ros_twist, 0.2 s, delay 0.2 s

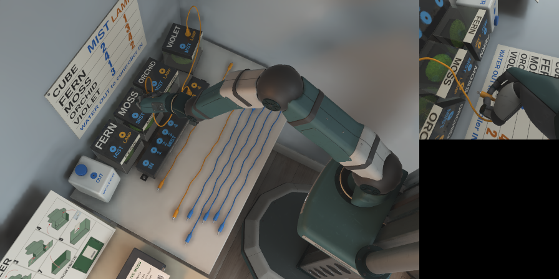R 755 67 210, 71 -47 -53, 56 82 2, 1, tips 19 34 106, 19 56 108, 7 45 62. Base. Camera 253 469 1361, 19 -31 -93, -83 -56 2

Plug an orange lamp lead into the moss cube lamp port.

twist: {linear: {x: 0.028, y: 0.005, z: -0.021}, angular: {x: 0.00, y: 0.00, z: 0.00}}
gripper: {position: 0.000}
thumb: {thumb_x: -0.002, thumb_y: -0.009, thumb_z: 0.007}
index: {index_x: 0.000, index_y: 0.000, index_z: 0.000}
middle: {middle_x: 0.000, middle_y: 0.000, middle_z: 0.000}
cmd_vel: {linear: {x: 0.000, y: 0.000}, angular: {z: 0.00}}
